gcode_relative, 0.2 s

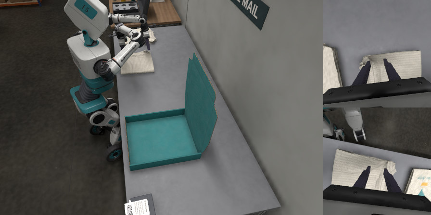R 366 167 116, 8 19 -98, 37 91 21, 50. L 589 107 116, 11 -5 -99, -41 -91 0, 50. Base. Camera -299 -1330 1181, 39 54 -75, 81 -58 1

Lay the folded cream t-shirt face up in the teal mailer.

T1 G91 G1 X-4.2 Y-9.0 Z-0.2 A-0.4 B0.3 C-0.7 S50.2
T2 G91 G1 X-6.8 Y-14.4 Z-0.7 A0.7 B-0.2 C-0.2 S49.8
